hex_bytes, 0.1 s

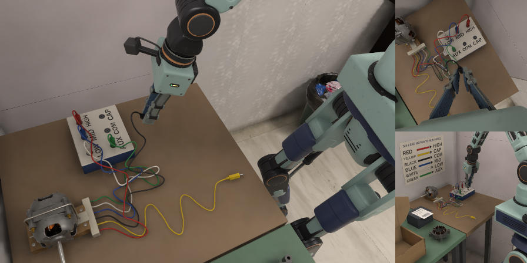R -55 560 474, -30 95 1, -17 -7 98, 12. Base. Camera 705, 8 79 61, 100 -10 0

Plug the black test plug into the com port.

88F8428527FC8DC837FFF800800800
